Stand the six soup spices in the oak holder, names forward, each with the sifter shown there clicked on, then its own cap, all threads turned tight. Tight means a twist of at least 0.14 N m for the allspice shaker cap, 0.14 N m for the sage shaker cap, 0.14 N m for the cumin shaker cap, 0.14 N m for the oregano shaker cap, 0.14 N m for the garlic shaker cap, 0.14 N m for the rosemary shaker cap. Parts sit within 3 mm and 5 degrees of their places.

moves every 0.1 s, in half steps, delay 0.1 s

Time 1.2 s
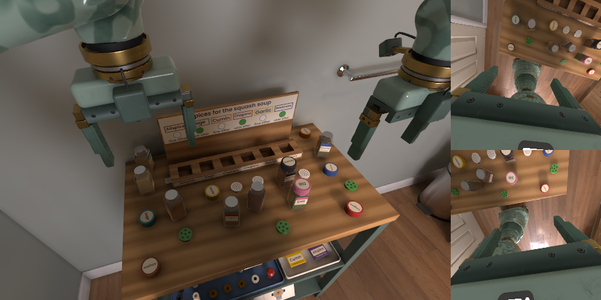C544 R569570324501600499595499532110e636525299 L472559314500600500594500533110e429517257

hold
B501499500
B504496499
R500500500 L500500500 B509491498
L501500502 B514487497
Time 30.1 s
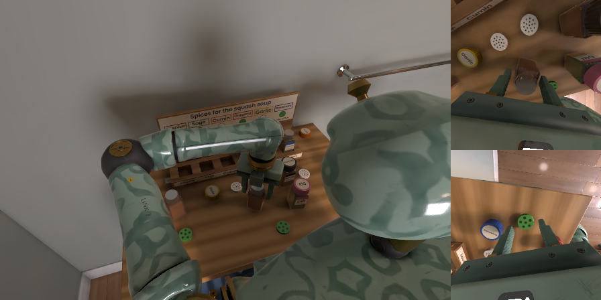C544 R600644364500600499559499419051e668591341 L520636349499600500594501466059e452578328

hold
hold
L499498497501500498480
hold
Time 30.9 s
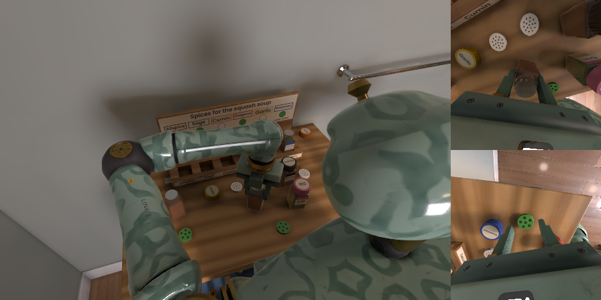C544 R600644364500600499559499419051e668591341 L520637349499600500594501466044e452580328

L498456499500508500500
L495426502500516500500
L487406506500524500500
L474398512500530500500
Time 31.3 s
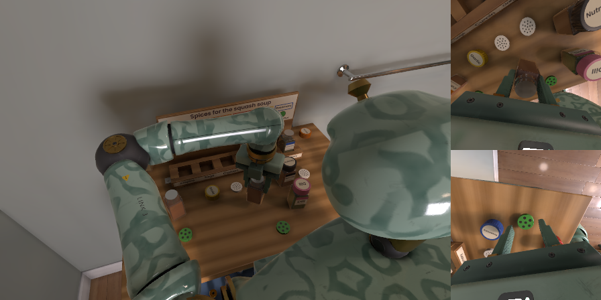C544 R600644364500600499559499419051e668591341 L520626349499600500591500459044e452574327

L462402518500532500500e485460478
L444416527500530500500
L429432534500530500500
L418452541499530502500
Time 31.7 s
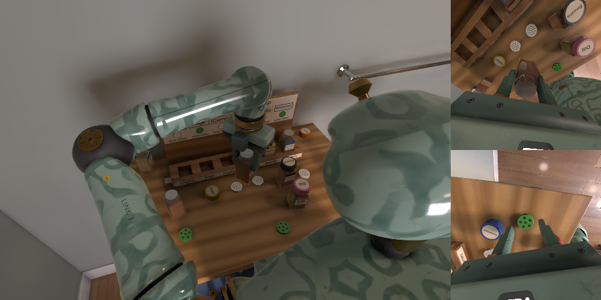C544 R600644364500600499559499419051e669591341 L510608354500600500580500440044e448565322

L410468545501530503500
L405484547502530501500
L402498548500530500500
L402510548499530502500
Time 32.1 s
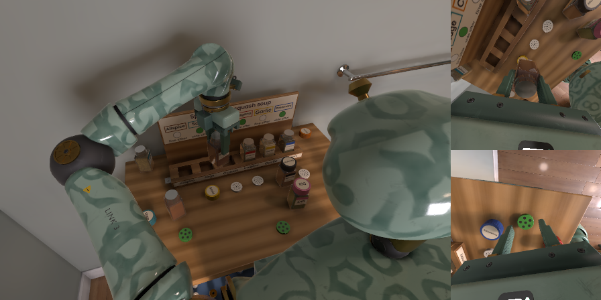C544 R600644364500600499559499419051e669591340 L491602363500600500565500424044e441566317

L405522547501530503500
L413538543502530501500
L420556540502530501500
L438576531501530503500
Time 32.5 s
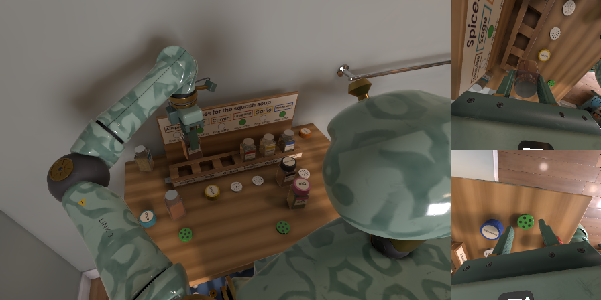C544 R600644364500600499559499419051e669591340 L472607372500600500546500411044e436575315

L457586521499528502500
L478576509500520500500
L491556501500512500500
L498528499502506501500
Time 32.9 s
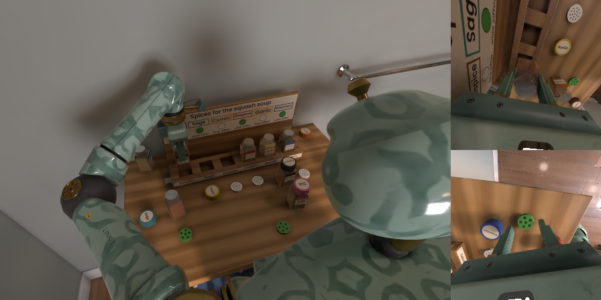C544 R600644364500600499559499419051e669591340 L464623376500600499530500405044e434589315

L503510499
hold
hold
L501508504
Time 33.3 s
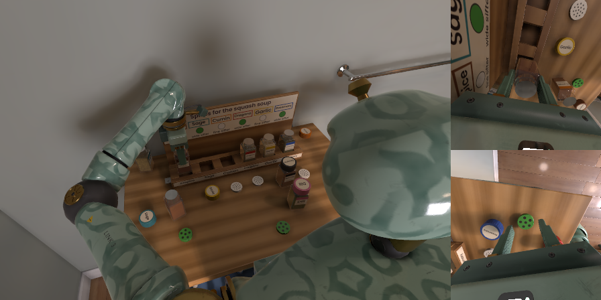C544 R600644364500600499559499419051e669591341 L464626376499600500528500404044e434593315

L499516510
L499522508499500502500
L499522502
L501524498500500500500
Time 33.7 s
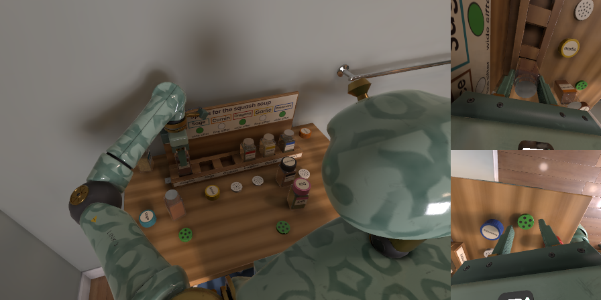C544 R600644364500600499559499419051e668591341 L464629378499600500528500404044e435595316

L501528498
L500526500
L501518498
L501506498
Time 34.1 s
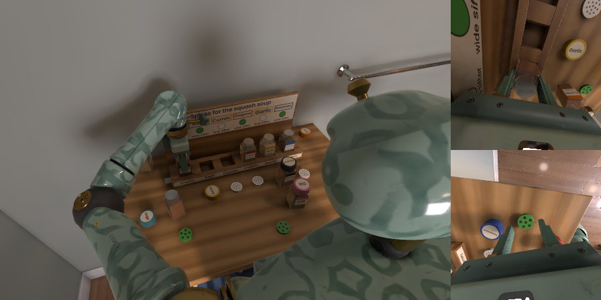C544 R600644364500600499559499419051e668591341 L464635378499600500528500404044e435599315

hold
hold
L501502498500500500510
hold
hold
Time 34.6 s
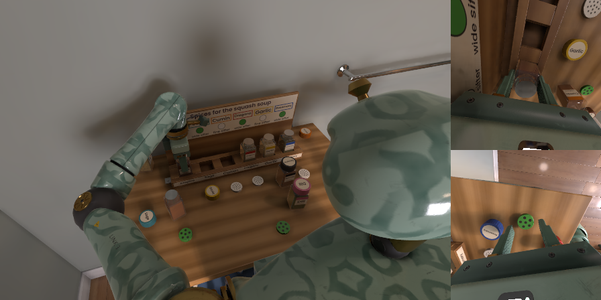C544 R600644364500600499559499419051e668591341 L464635378499600500528500404052e435600315

hold
R500500500 L500494500
R500512500 L500480500
R500524500 L501462498500500500504
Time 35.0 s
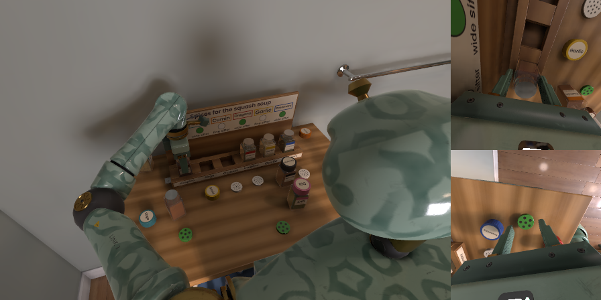C544 R600644364500600499559499419051e668591341 L464635378499600500528500404054e435600315

R500526500 L499438491500498500500
R499522497 L497428478500494500500
R499516497 L496446446500488500500
R501510498 L494474415498480499500
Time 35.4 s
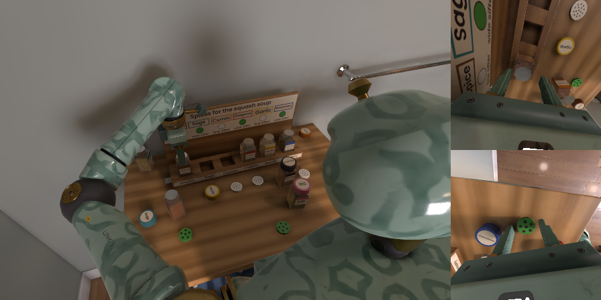C544 R600649364500600499559499419051e668593341 L464623375499600500531501405058e434591314

L491492399498476499500
R500500500499500502474 L491496399498476499500
L493498400498478499500
R501498498500500500500 L493500406498478499500e463496430
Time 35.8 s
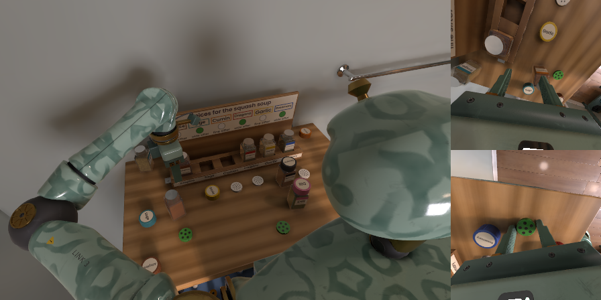C544 R599650364499600499559499419036e668593340 L462621355499600500546501411058e423586301

L494508432498484499500
L497514461498490499500
L499512485
R500496500
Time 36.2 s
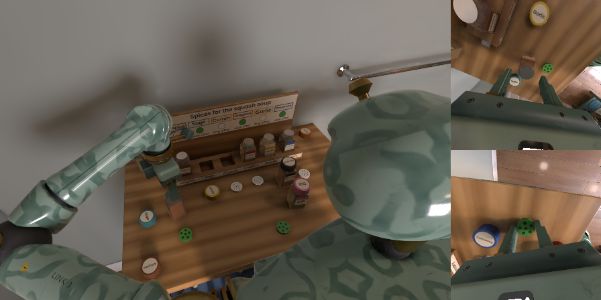C544 R600650364500600499559499419036e669593340 L462623343499600500555500416058e418586290

R500476500500496500500 L501500498
R497452501500490500500
R492424506500478500500
R483404513500466500500
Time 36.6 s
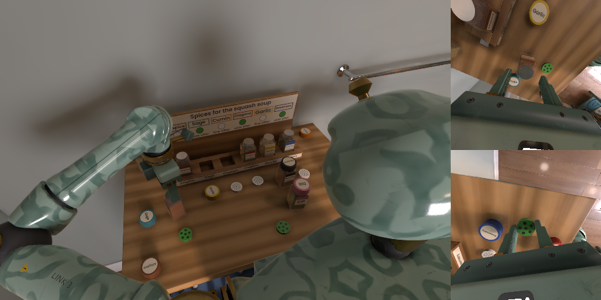C544 R599644364500600499563500423036e668592341 L462623342499600499555500416058e417586289

R467400527500462500500
R452410540500460500500
R436432554500460500500
R425452562500460500500
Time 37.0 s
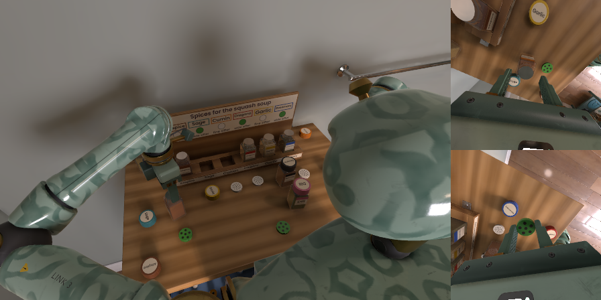C544 R592624371500600499582500443036e662585348 L462623342499600499555500416058e417586289

R416470568502460501500
R415484572502460501500
R415494574502460501500
R413500573502460501500
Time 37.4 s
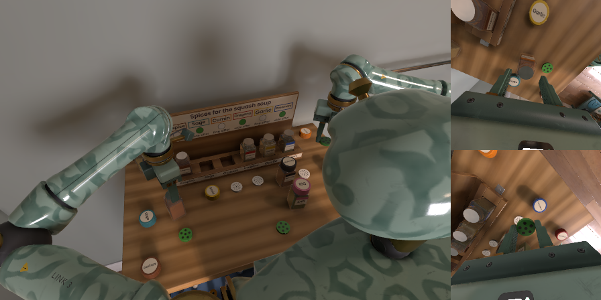C544 R575619385500600498595499468036e644578361 L462623342499600499555500416058e417586289

R413502573504460501500
R418502569504462501500
R436504554502472501500
R459510537502482501500
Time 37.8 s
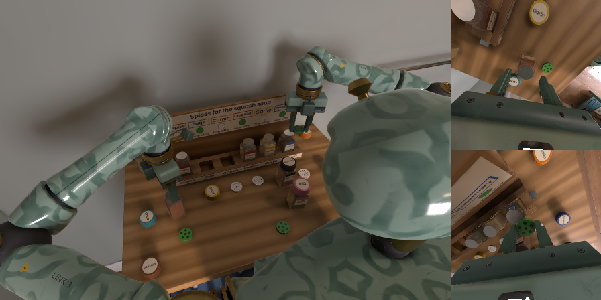C544 R557619399500600498600500496036e624575368 L461623343499600499555500416058e417586289

R481508517502490501500
hold
R500500500
hold
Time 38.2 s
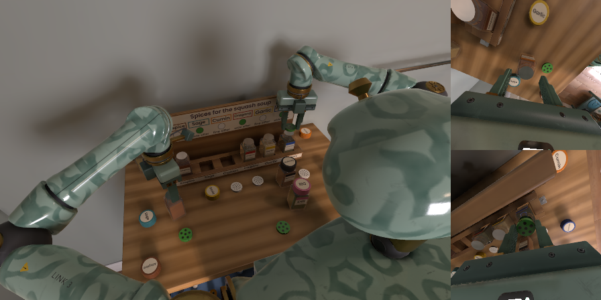C544 R553620402500600499600500502036e617574369 L462623343499600499555500416058e417586289

R500502500
R500514500
R503526499
R503528499
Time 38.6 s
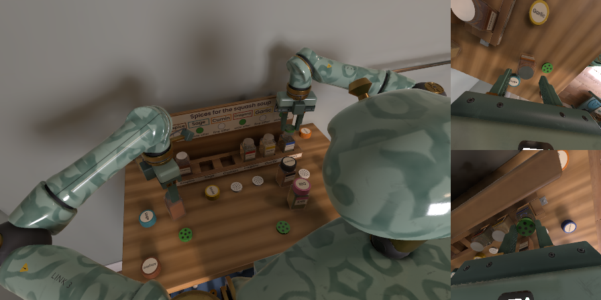C544 R553622402500600499600500502036e617575369 L461623342499600499555500416058e417586289

R500522500
R500520500
R500524500
R502524501
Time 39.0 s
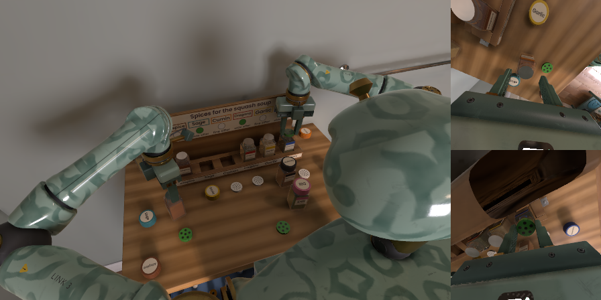C544 R553626402500600499600500502036e618578370 L462623342499600499555500416058e417586289

R502530501
hold
hold
R502514501
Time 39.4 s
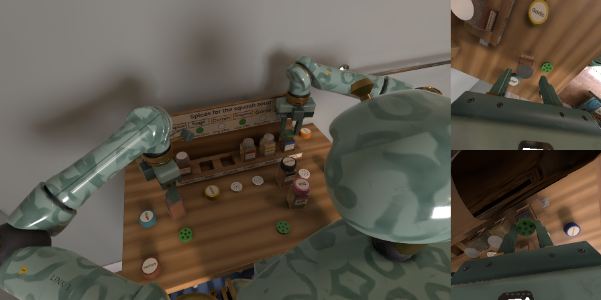C544 R553626402499600500600501502037e618578370 L462623342499600499555500416058e417586289

R502502501
R500492500
R500482500e498496499
R501482498
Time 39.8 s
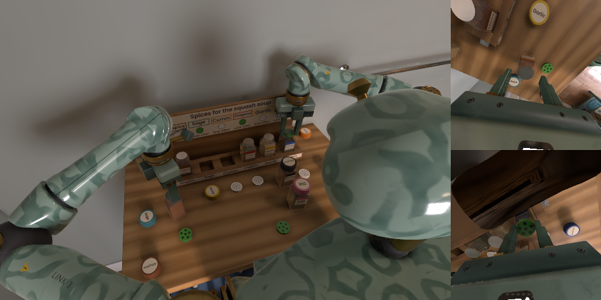C544 R553626403500600499600500502036e618578370 L461623343499600499555500416058e417586289

hold
hold
hold
R501504498
R501512498
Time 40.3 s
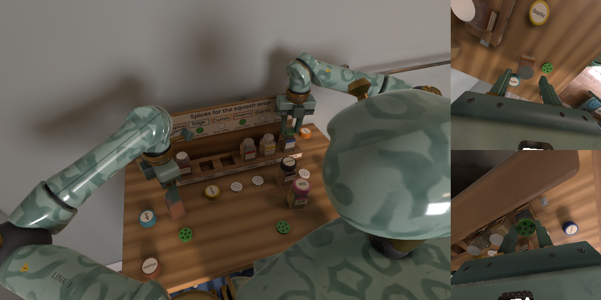C544 R553624402500600499600500502036e618577370 L462623343499600499555500416058e417586289

R500510500
R500504500500500500514
hold
hold
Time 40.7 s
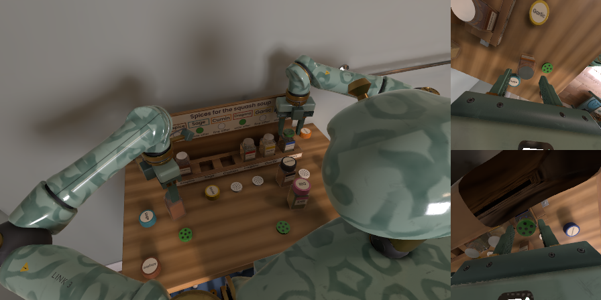C544 R553626403500600499600500502050e618579370 L462623343499600499555500416058e417586289

hold
R501496498 L501502498
R506478496 L501518498
R515462488500500500510 L501538498502500501500
R545466469500498500500 L501554498
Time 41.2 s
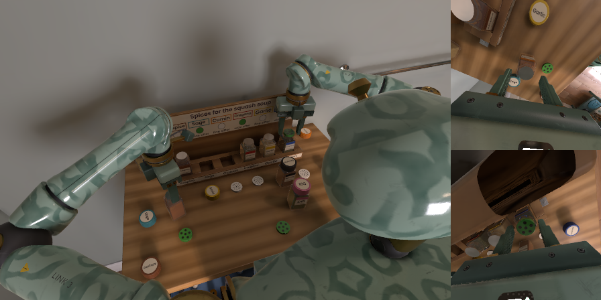C544 R554625402500600499600500502050e618578370 L462625342499600499555500416058e417587289

R576482448500494500500 L501558498
R594494438500494500500 L501546498
R597502435500494500500 L500528500500500500481
R593516435 L500514500
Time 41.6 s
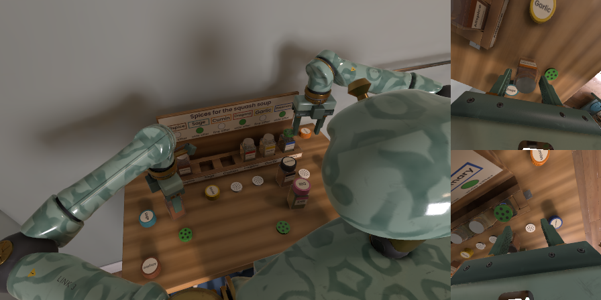C544 R567620394500600500600500505060e633575365 L462636342499600500555500416058e417594288

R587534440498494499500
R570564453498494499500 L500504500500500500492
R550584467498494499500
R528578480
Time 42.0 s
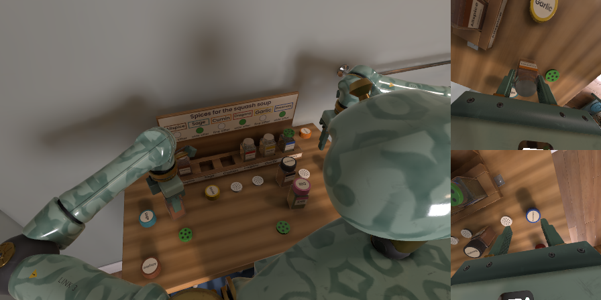C544 R585627382499600500600501509060e652580356 L461637342499600500555500416044e417594288

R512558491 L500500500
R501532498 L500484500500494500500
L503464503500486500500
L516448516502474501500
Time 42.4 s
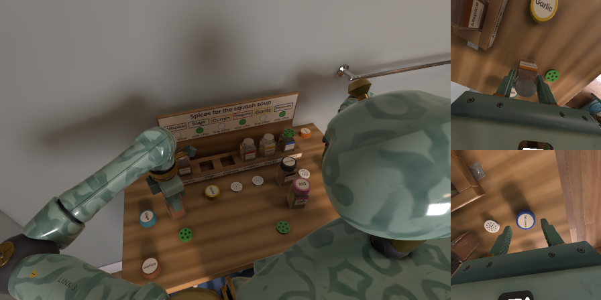C544 R588640379500600499600500510060e656586353 L461636342499600500556500417044e417594288

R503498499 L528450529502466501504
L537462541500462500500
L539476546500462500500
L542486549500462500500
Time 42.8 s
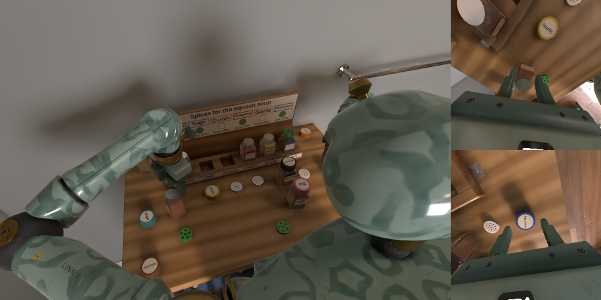C544 R588640380500600499600500510060e656586353 L466627348499600500573501432038e420586295

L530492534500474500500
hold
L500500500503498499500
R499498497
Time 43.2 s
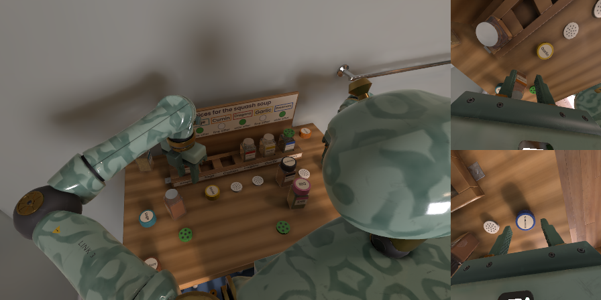C544 R588640380500600499600500510060e656586353 L472625355499600499585501447038e425583303

hold
L500498500500500500520
L498492495500506500500
L491480488500514500500
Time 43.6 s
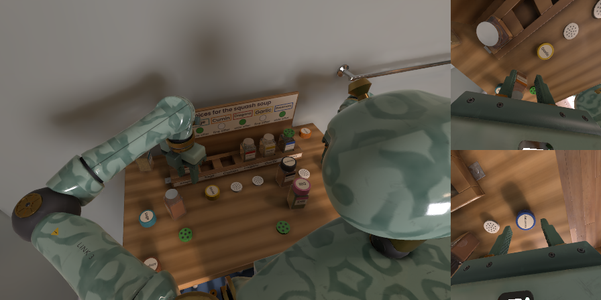C544 R588640380500600499600500510060e656586353 L472625355499600500585501447044e425583303

L481478476500522500500
L470482464500530500500
L464490458500532500500
L462496457498532499500
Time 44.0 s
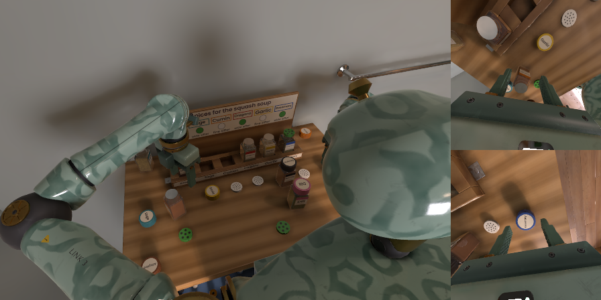C544 R588640380500600499600501510060e656586353 L468621351499600500576501435058e422582298

L468504463497528501500
L479512476499518502500
L490512486500510500500
L498506495
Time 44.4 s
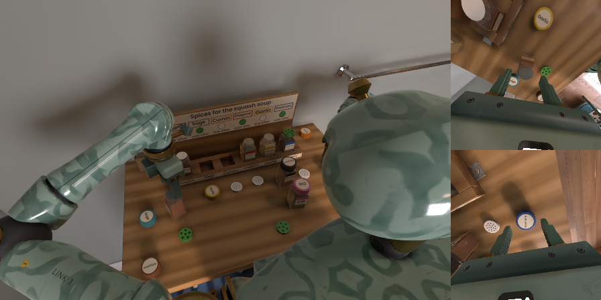C544 R588640379500600499600500510060e656586353 L462622344499600500562501421058e418584290

hold
hold
L500502500
L500518500500496500500
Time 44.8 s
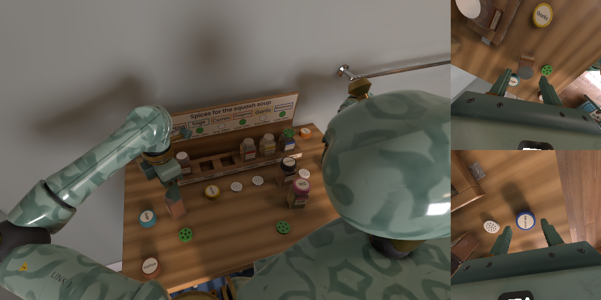C544 R588640379500600499600500510060e656586353 L462623343500600500560500420058e417585289

L501538498
L501554498500496500500
L499560497
L499548497
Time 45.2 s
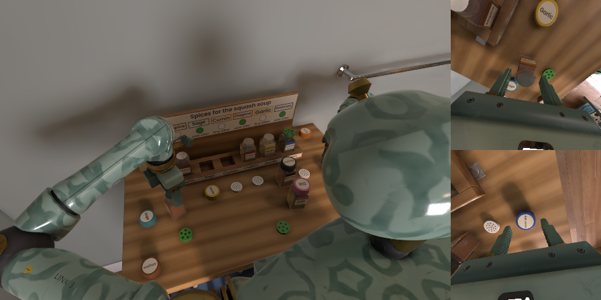C544 R588640379500600499600500510060e656586353 L462632343499600500562500422058e417589289

L501530498
hold
L500502500
hold
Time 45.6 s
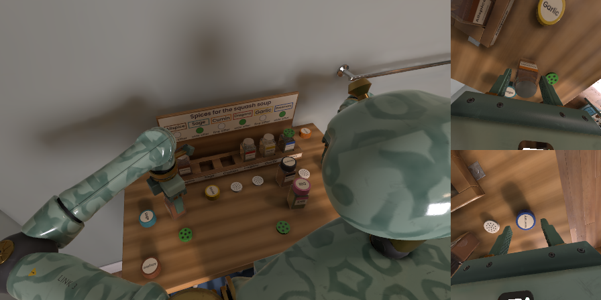C544 R588640379500600499600500510060e656586353 L461637343499600500562500422058e417593288

L501500498500500500480
hold
hold
hold
L500488500500498500500
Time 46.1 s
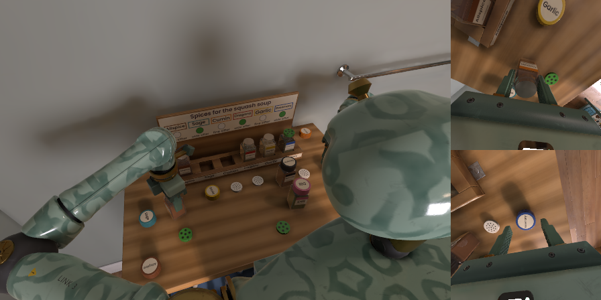C544 R588640379500600499600500510060e656586353 L462637343499600500562500422044e417593288

L502470501500492500492
L509454510500484500500
L520448522500472500500
L530454534500466500500
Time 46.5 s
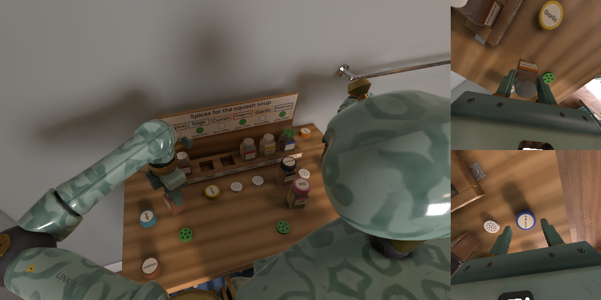C544 R588640379500600499600500510060e656586353 L463631344500600500569500427044e417590289

L538466543500464500500
L542480549500464500500e532482558
L545488552502462501500
L545494552502462501500
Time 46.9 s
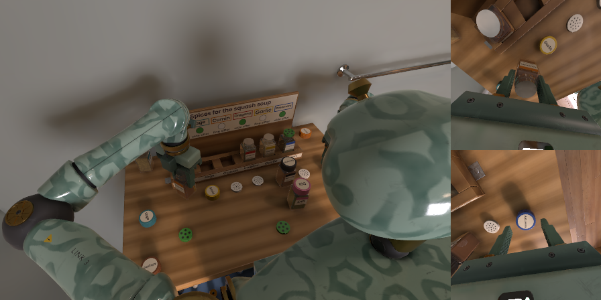C544 R588640379500600499600500510060e656586353 L471625354499600499585500448044e423583300

L546496550502464501500
L546498550501464498500
L545498552503464499500
L545498552502464501500
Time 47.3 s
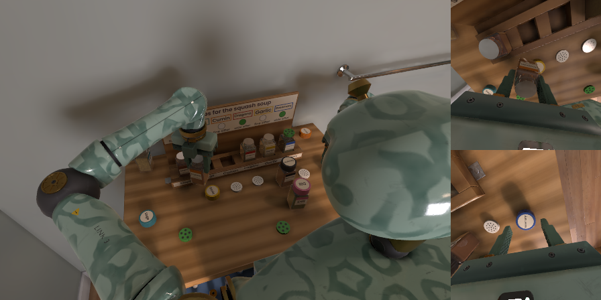C544 R588640379500600499600500510060e656586353 L480625365500600499596500473044e431580311

L545498552502464501500
L545500552501462498500
L545498552503462499500
L545498552502464501500
